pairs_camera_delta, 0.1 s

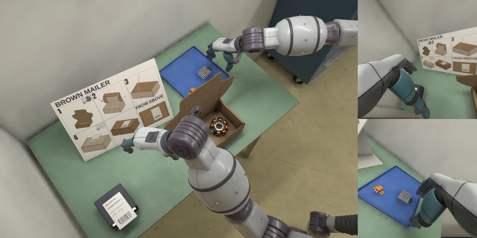R 183 -254 1397, 0 45 89, -73 -61 31, 74, tips 21 11 153, 29 105 155, 5 105 155. L -81 100 983, 1 45 90, 97 23 -12, 119, tips 21 13 152, 30 -130 154, 6 -130 154. Base. Camera 1245, -1 -45 -90

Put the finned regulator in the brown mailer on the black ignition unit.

R: position x=-47 y=-1 z=+8 rotation rx=+0.7 ry=-0.2 rz=+0.2 grip=+1 thumb thumb_x=+0 thumb_y=+0 thumb_z=+0 index index_x=+0 index_y=+0 index_z=+0 middle middle_x=+0 middle_y=+0 middle_z=+0 | L: position x=+0 y=+0 z=+0 rotation rx=+0.1 ry=+0.1 rz=+0.0 | base forward=+0 left=+0 turn_left=+0.0
